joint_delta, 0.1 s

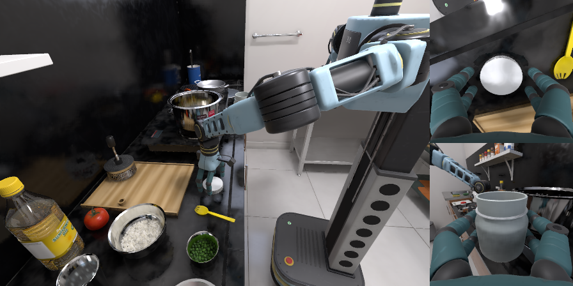R joints -7 37 -22 117 115 -29 6, 440 -47 208, 47 88 0, 88 -47 0, 71, tips 19 -43 130, 19 45 132, -19 45 131, -19 -43 131. L joints 83 45 -115 85 -93 59 124, 494 257 28, 0 0 -100, 15 99 0, 87, tips 19 51 131, 19 -53 131, -19 -52 131, -19 51 131. Torso joints 797. Base. Camera 291 756 535, 29 -79 -54, -95 -31 -5

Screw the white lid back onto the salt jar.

R500500500501500500500485t500531493i500453486m500453486r500546487 L488494498490495488501492t500495501i500507501m500508501r500492501 B500500500
